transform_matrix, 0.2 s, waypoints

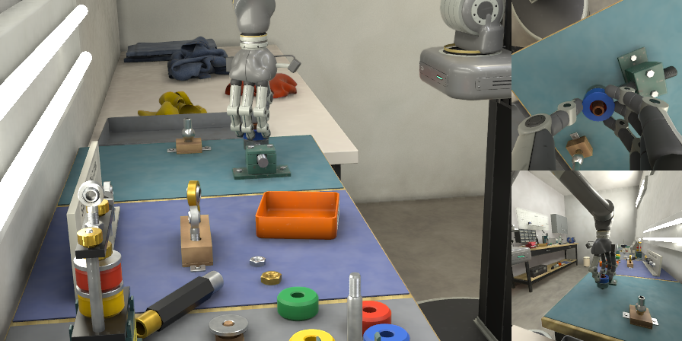R 601 128 934, 0 0 -100, 46 89 0, 50, tips 0 -35 175, 30 22 177, 0 39 178, -30 24 177. Camera 839 1960 1399, -12 -95 -29, -99 14 -3
matrix: -0.887 0.462 0.003 0.601 0.462 0.887 -0.001 0.128 -0.004 0.000 -1.000 0.934; gripper: 0.050; thumb: 0.000 -0.035 0.175; index: 0.030 0.022 0.177; middle: 0.000 0.039 0.178; ring: -0.030 0.024 0.177

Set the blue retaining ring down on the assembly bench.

matrix: -1.000 0.017 -0.004 0.603 0.017 1.000 -0.004 0.127 0.004 -0.004 -1.000 0.935; gripper: 0.036; thumb: 0.000 -0.005 0.165; index: 0.030 0.011 0.173; middle: 0.000 0.016 0.173; ring: -0.030 0.010 0.173
